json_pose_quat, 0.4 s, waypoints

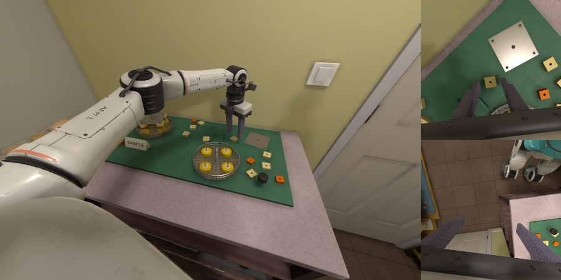R 400 -300 263, 0 0 -100, 0 100 0, 128. L 656 224 44, 14 -5 -99, -32 -95 0, 52. Base. Head 32 39. Camera 143 45 432, 66 41 -63, 52 -85 0
{"right": {"position": [0.400, -0.300, 0.263], "rotation": [0.001, 0.001, -1.000, 0.001], "gripper": 0.128}, "left": {"position": [0.656, 0.224, 0.044], "rotation": [0.013, 0.984, -0.160, 0.074], "gripper": 0.052}, "base": [0.000, 0.000, 0.000], "head": [0.550, 0.682]}

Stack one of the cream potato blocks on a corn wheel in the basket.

{"left": {"position": [0.657, 0.227, 0.013], "rotation": [0.012, 0.985, -0.156, 0.074]}}
